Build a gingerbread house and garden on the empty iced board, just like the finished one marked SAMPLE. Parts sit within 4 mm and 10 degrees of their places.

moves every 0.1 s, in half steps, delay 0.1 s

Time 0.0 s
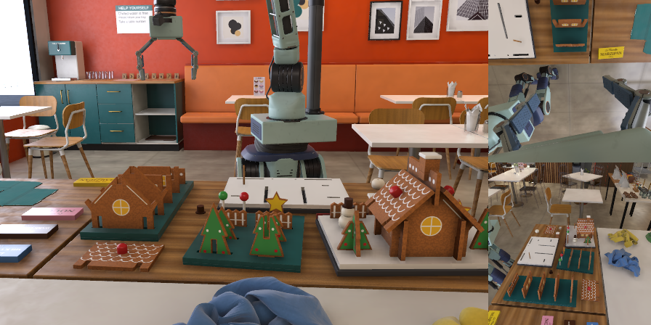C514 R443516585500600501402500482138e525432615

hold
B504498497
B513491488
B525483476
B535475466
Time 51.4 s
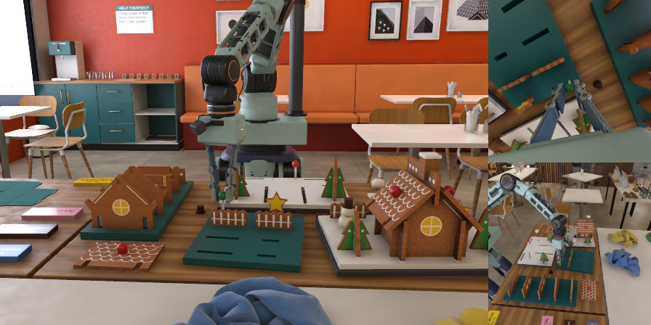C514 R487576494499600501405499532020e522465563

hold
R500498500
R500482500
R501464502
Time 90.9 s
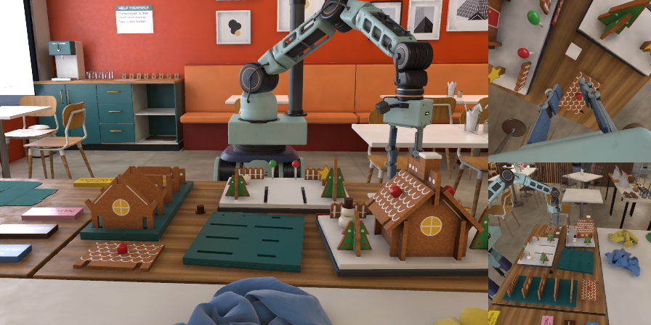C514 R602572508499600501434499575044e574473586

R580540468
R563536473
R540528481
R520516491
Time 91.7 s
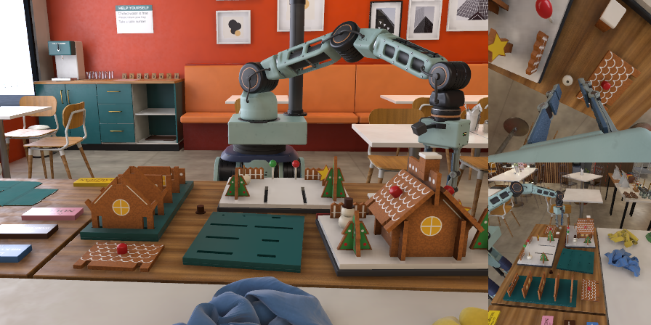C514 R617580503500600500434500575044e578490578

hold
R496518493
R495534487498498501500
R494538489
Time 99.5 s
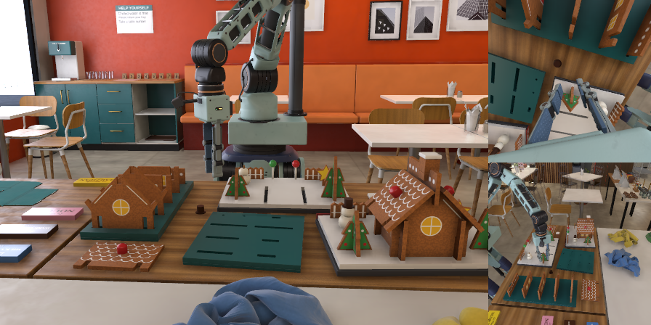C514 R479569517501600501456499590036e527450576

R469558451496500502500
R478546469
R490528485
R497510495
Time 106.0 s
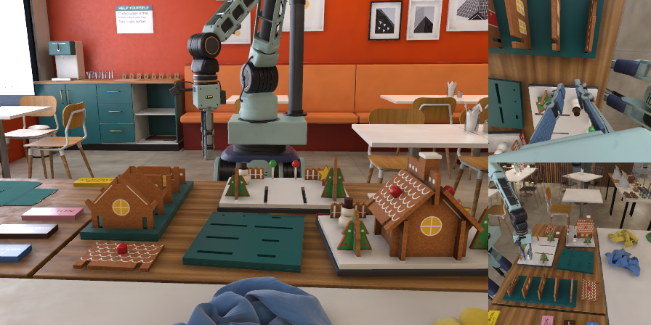C514 R470562543501600501480499598025e524441589

R404500482498524501500
R405500483499524503500
R412500484499522503500
R417500486498520501500
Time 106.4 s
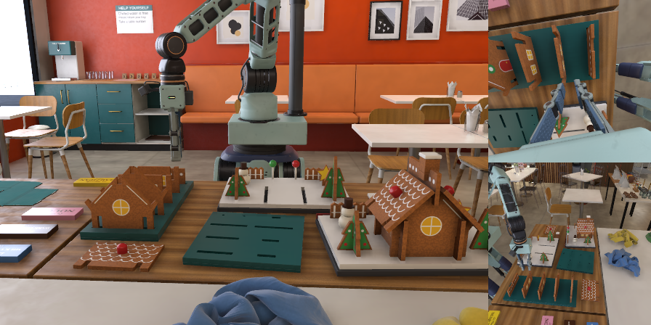C514 R449562539500600500498500600025e514448578

R437502489498516501500
R459508492498510501500
R479508495498506501500
R492504498
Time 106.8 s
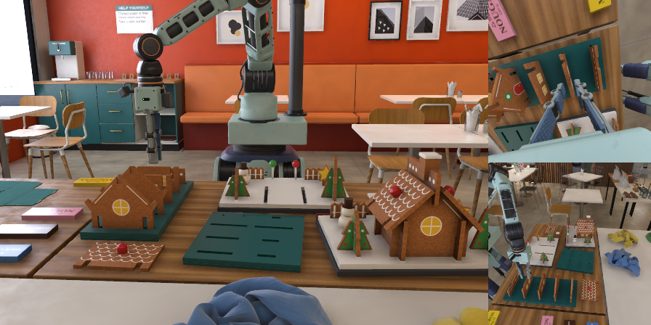C514 R439563537501600500507500600025e507452573

hold
hold
hold
R500522500503500501500
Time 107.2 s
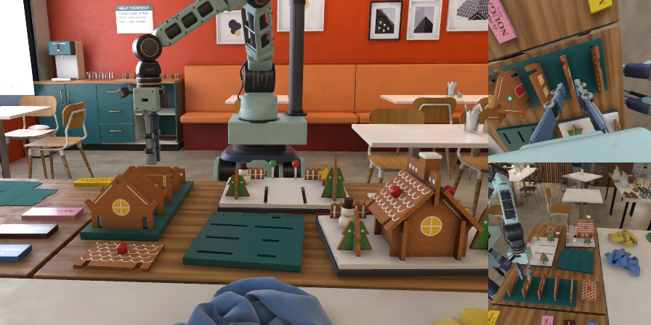C514 R439563537500600499507501600025e508452573

R498542501e497524477
R497546499e495524478
R500536500
R501520502
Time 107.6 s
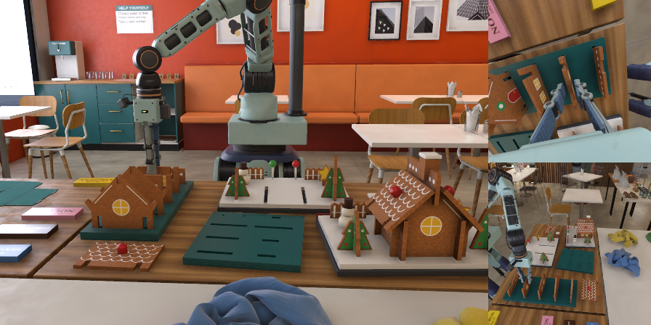C514 R438572537500600501507499600025e506457569

R500506500
hold
R500498500500500500475
R500500500
hold
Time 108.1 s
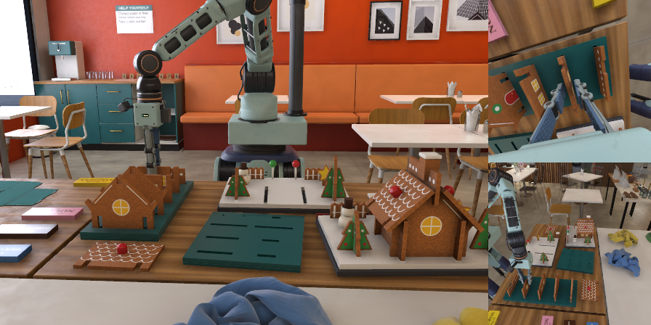C514 R438573537500600501507499600024e506457569

hold
hold
hold
R500496500
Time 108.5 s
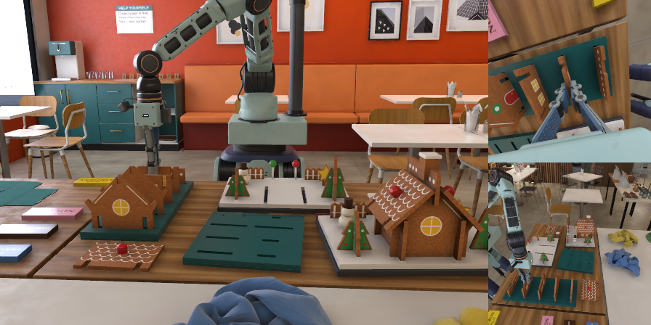C514 R438573537500600501507499600007e506457569

R500478500
R504460500500498500500
R528454496500488500500
R553456492500476500500
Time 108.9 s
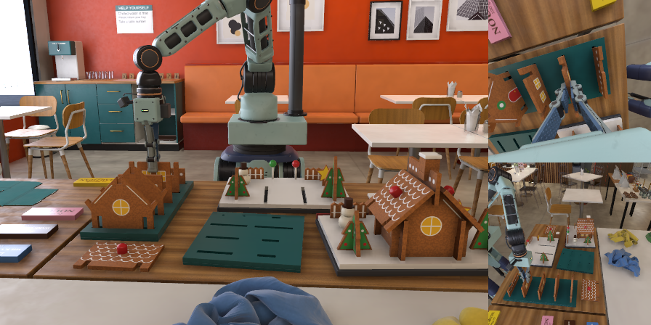C514 R439568537500600501507500600007e507455571

R570460491500468500500
R581466490502464499500
R586470490501462497500
R586470490501462497500e537472544
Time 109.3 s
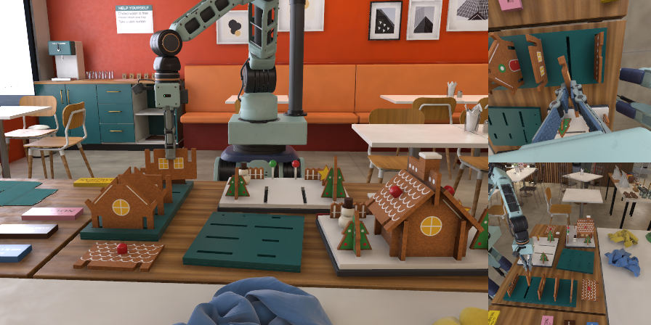C514 R455559535499600500480500598007e518444582

R584468491502462499500e535474543
R585470488502462499500e528474544
R585470488499462498500e522476545
R584470491499464498500
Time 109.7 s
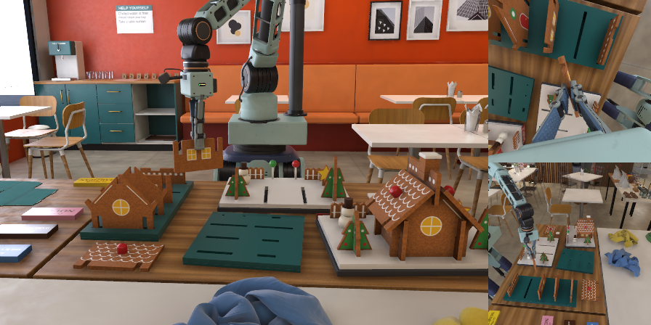C514 R474552533500600500453500588007e525439593

R586468490502464499500
R585470488502462499500
R585476488499462498500
R584486491499462498500
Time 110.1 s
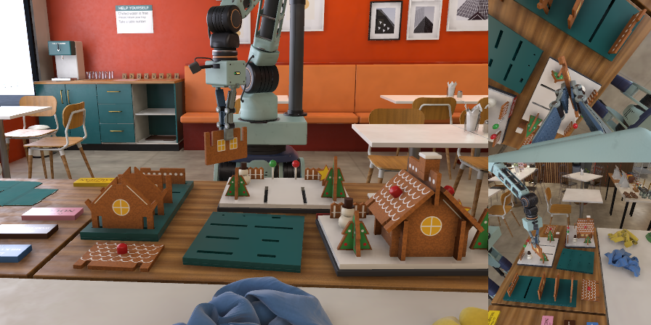C514 R492545530499600500430499571007e527435602

R584504491500462500500
R585522488502462499500
R585538488502462499500
R585544488499462498500
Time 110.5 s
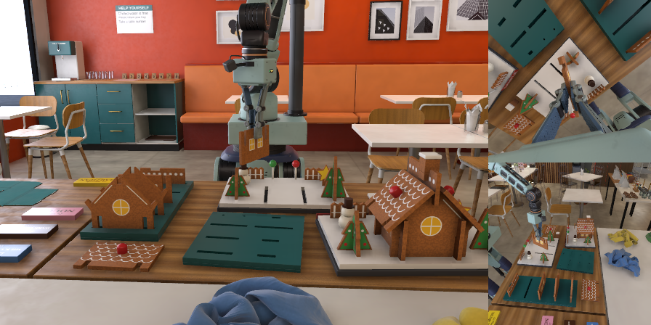C514 R511548528500600501412499548007e531436602

R584548491499464498500
R584548491499462498500e535518481
R579546491497464499500
R570542491497468499500
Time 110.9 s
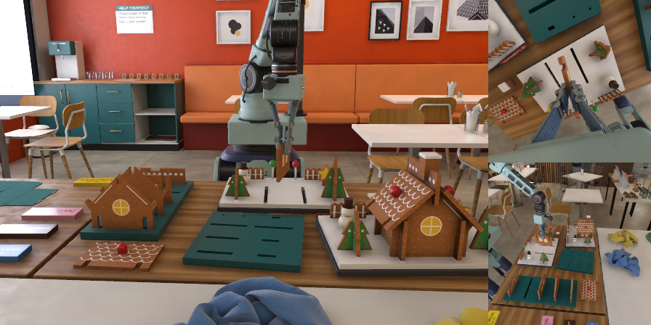C514 R529558526500600501402500521007e539439597

R549536494499478498500
R528530496500488500500
R511516499
hold
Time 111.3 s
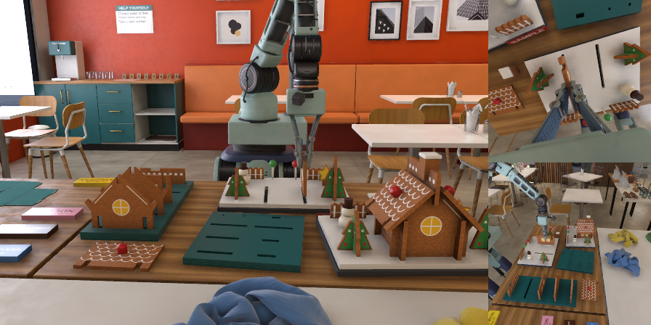C514 R538565525499600500400499507007e542442595

hold
hold
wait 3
R499500503
hold
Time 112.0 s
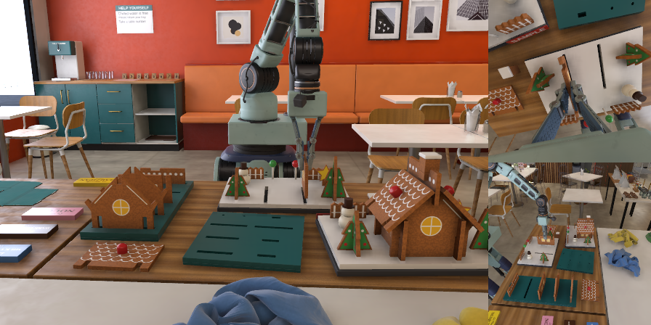C514 R539566525500600500400500507007e542442595

hold
hold
R500502496
R499506494
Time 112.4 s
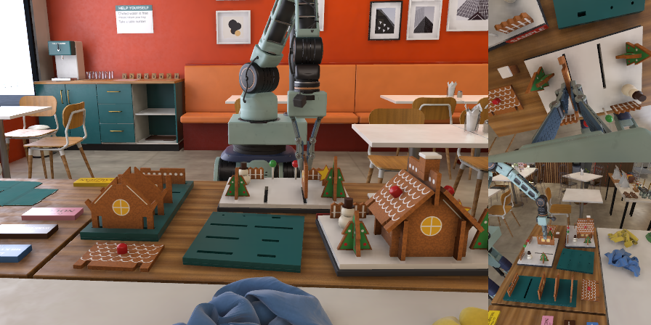C514 R539566525500600500400500507007e542442594

R498508496
R499508498500498500500
R500508500
R500510500
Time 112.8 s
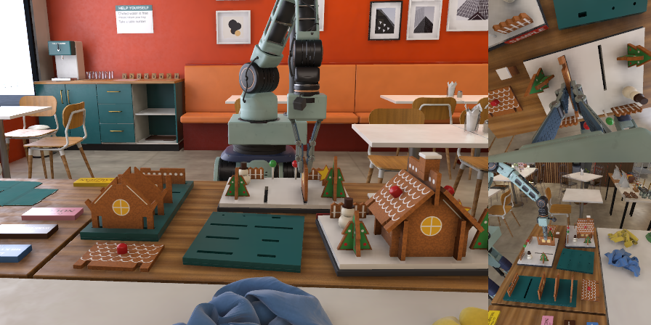C514 R539568524500600500400500506007e542443593

R498514501
R500516500
R500512500
hold
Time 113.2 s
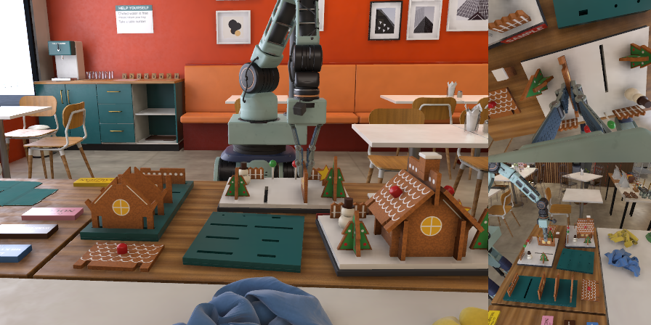C514 R539571524500600500400500506007e543444592

hold
R500502500500500500518
hold
hold
hold
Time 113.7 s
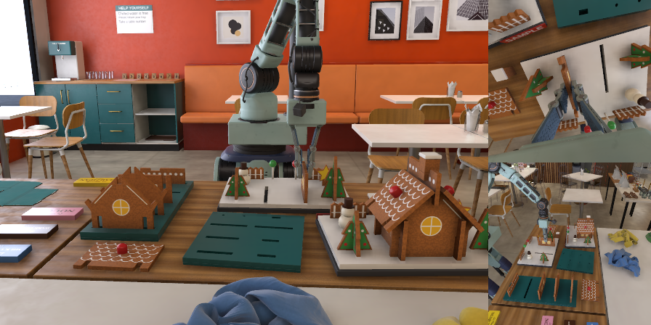C514 R539571524500600500400500506022e543444591

hold
hold
R500486500
R500464500
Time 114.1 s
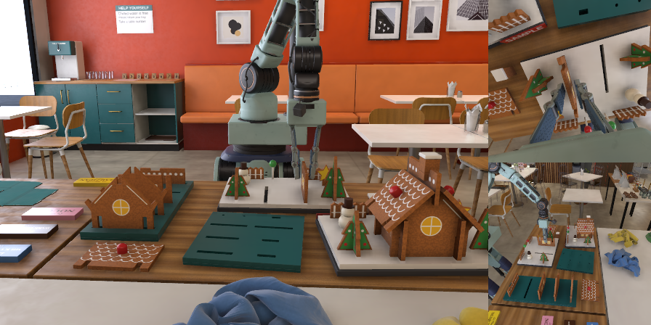C514 R539571524500600500400500506025e543444591

R500446500
R500442500
R485452497501494502500
R459472495501482502500
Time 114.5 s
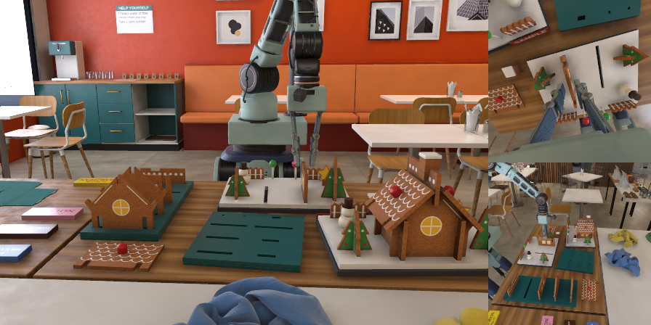C514 R538561524500600500400500506025e540440596

R434488495502472499500
R422498495502466499500
R417502493500462500500e470500487
R417504493500462500500e471502484
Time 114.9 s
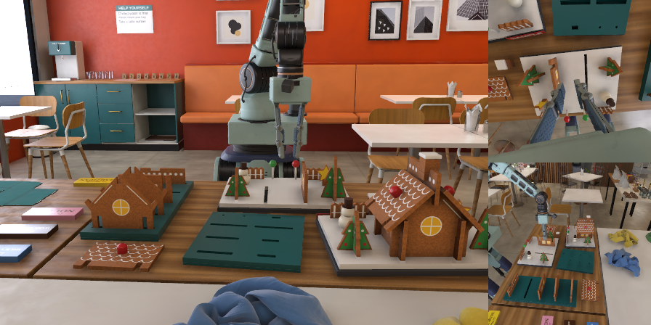C514 R523557523500600501401500483025e532439595

R415506494500464500500e467502481
R412506493500464500500
R417504493498462501500
R417504493498462501500
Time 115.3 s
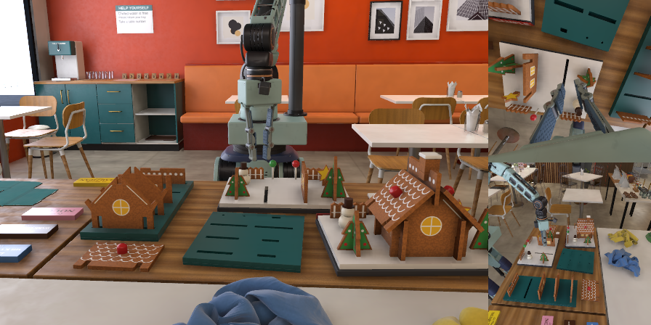C514 R505558522500600501410500456025e524439591

R417504493500464500500
R415504494500464500500
R417504495498462501500
R415504494498462501500
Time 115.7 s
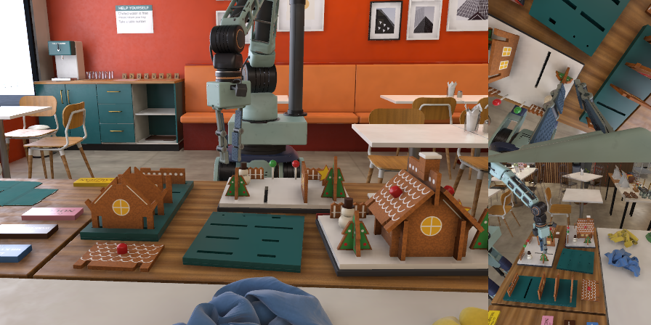C514 R486559520501600500426501433025e515441587

R415506494501462502500
R415504494501462502500e463516479
R417504493498464501500e462518480
R415504494498464501500
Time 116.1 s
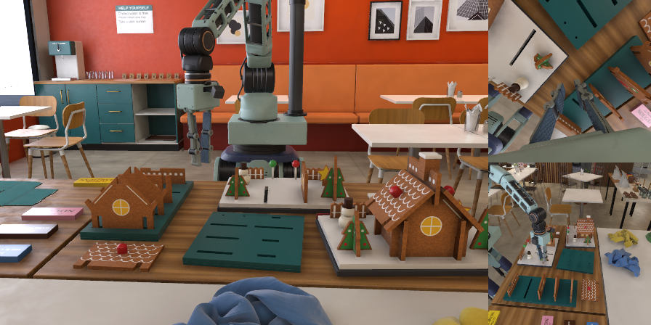C514 R468560519500600501449501414025e506445582

R415504494498462501500
R417504493498462501500
R419504494500464500500
R424506494500468500500
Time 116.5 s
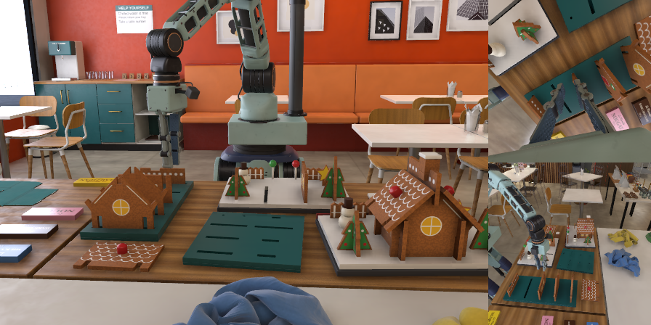C514 R451561518500600500472500404025e497449579

R440508494498474501500
R460510497498482501500
R478510498498490501500
hold
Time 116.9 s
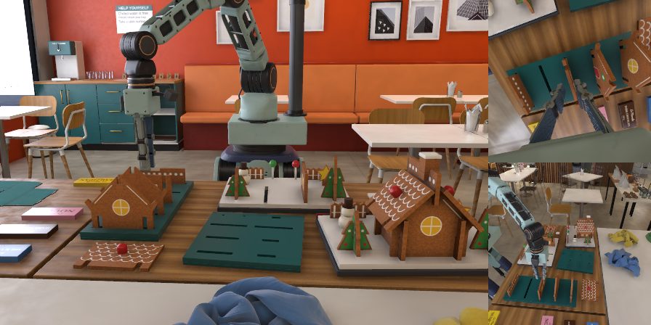C514 R437563517501600500492501400025e487454577

hold
hold
hold
R497522499501500502500
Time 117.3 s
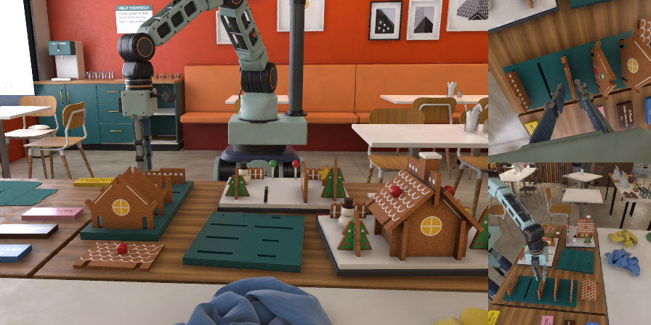C514 R437563516500600500493500400025e487454577

R497542499
R499546498
R499534498
R500520500
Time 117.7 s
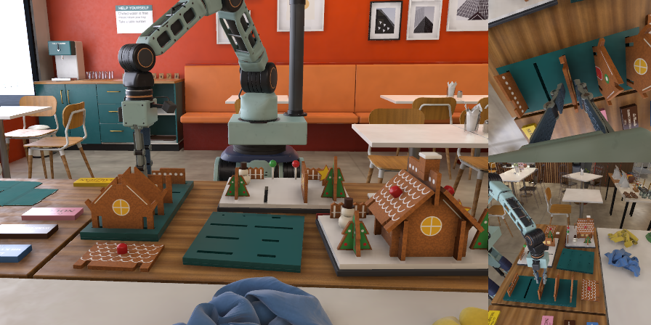C514 R436571516500600501493501400025e486458574

hold
hold
R501500502500500500475
hold
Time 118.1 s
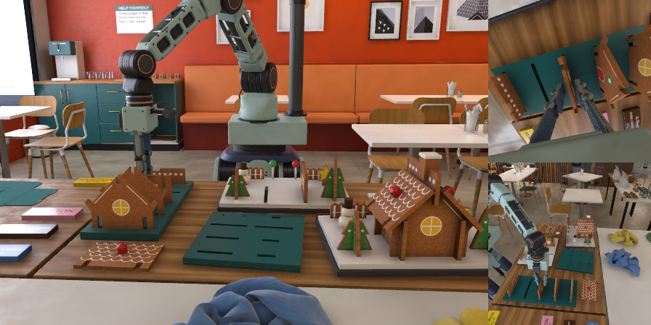C514 R436572516500600500493500400025e486458574

R500500500
hold
hold
hold
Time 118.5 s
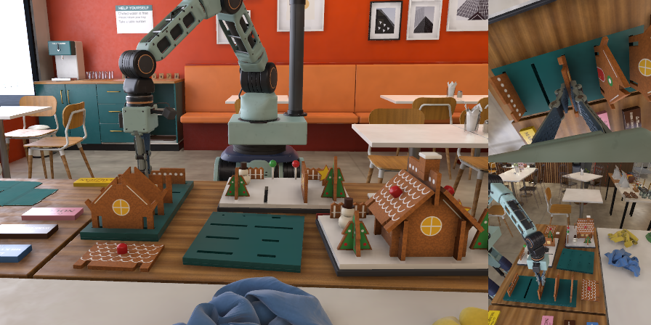C514 R436573516500600500493500400007e486458574

R500496500
R500478500e511492503
R503458501500502500500
R522454502500512500500
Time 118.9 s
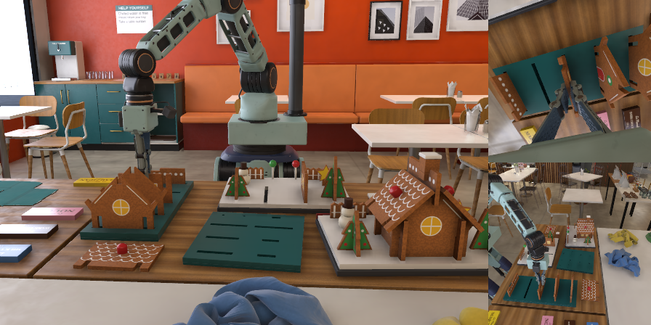C514 R436569516500600500493500400007e487456575

R541460505500524500500
R556468506500532500500
R561470508500536500500
R564474509502538499500
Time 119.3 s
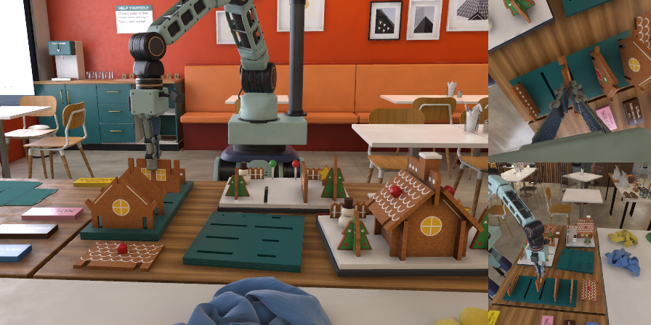C514 R444562517499600500477500403007e493451578

R566474508502538499500
R566474508502538499500
R566472508501538497500
R564474509499536498500
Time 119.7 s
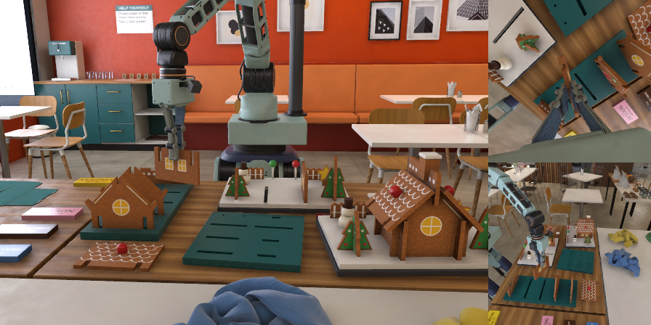C514 R459556519499600500450500413007e503445583

R564474509500538500500
R564474509502538499500
R566474508502538499500e537484523
R564474509502538499500e537486526
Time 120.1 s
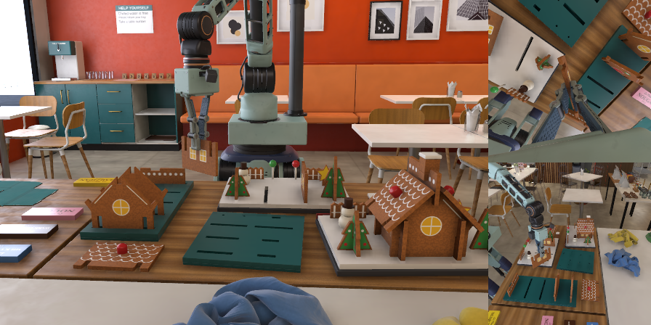C514 R475550521499600500425499434007e513439591

R567476509501538497500e530486527
R566480508501536497500
R563484507500536500500
R564498509500538500500
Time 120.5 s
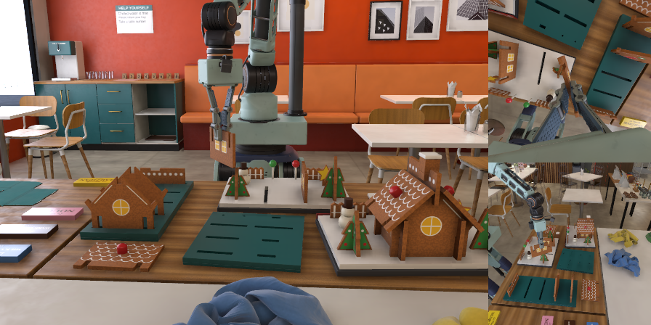C514 R489545523500600500409500458007e520436597

R566512508502538499500
R564538509502536499500
R564562509500538500500
R558572507499536498500
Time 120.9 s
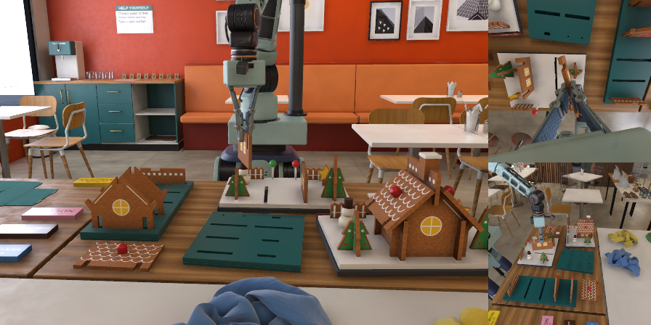C514 R503550525499600500401499485007e526436597

R551572506499530498500
R534556504499520498500
R520538503500512500500
R508518502
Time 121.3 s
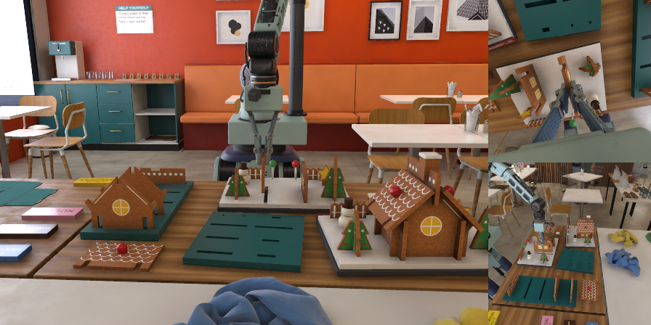C514 R512563526500600500400500504007e530439593

R503506501
hold
hold
R500502500501500497500
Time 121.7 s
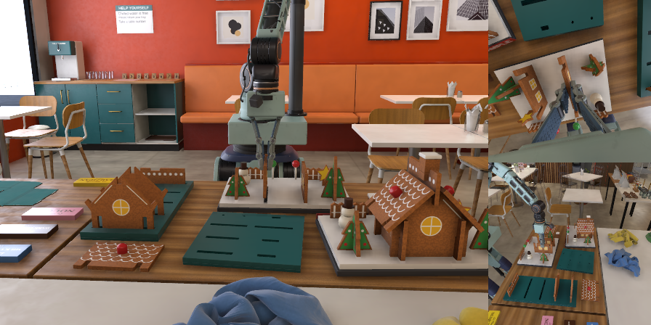C514 R513566526500600500400500507007e531440592

R501508502
R501514502
R500516500
R500518500
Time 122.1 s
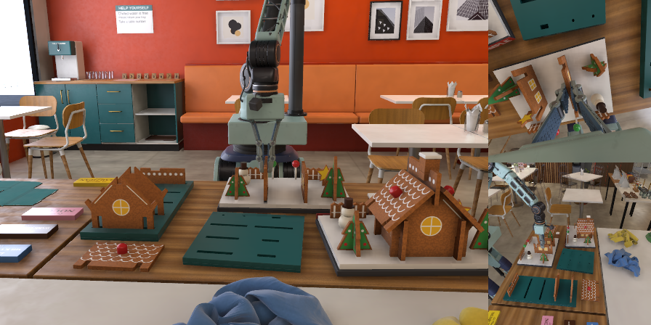C514 R514568526501600500400501507007e530441591

R498518501
R500510500
R500502500
hold
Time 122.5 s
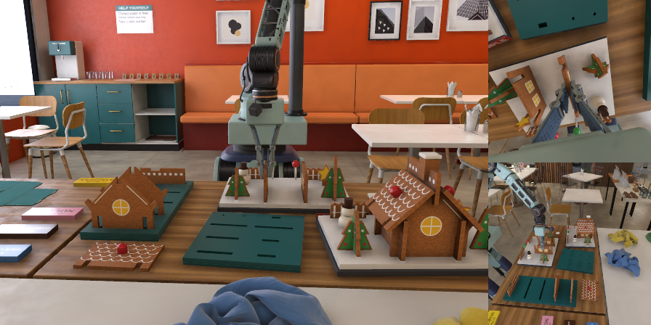C514 R514571526501600500400501507007e530442589

hold
R500502500499500498518
hold
hold
hold
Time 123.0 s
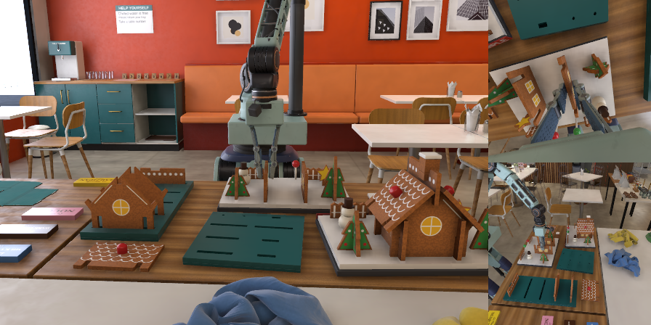C514 R514571526502600500400502507023e530442589

hold
hold
R500480500
R500446500
R485436494500506500500e497484529
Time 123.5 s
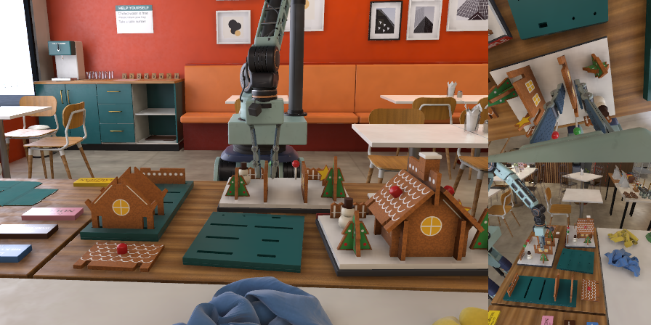C514 R514568526502600500400502507025e529440592

R463454486501520502500
R445476478503532501500
R437488475502536499500
R433492473500538500500
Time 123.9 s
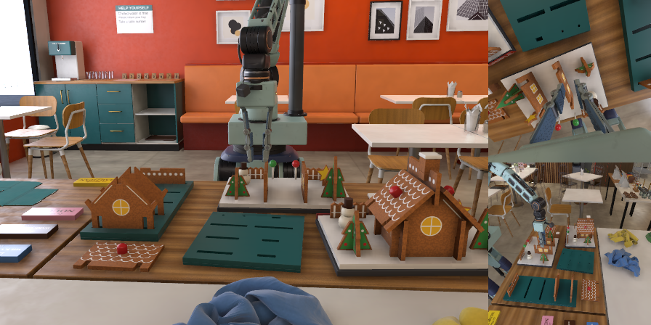C514 R507559523501600500402501520025e529440592

R436492474500538500500
R437492475501536502500
R436492474501536502500
R436492474498536501500
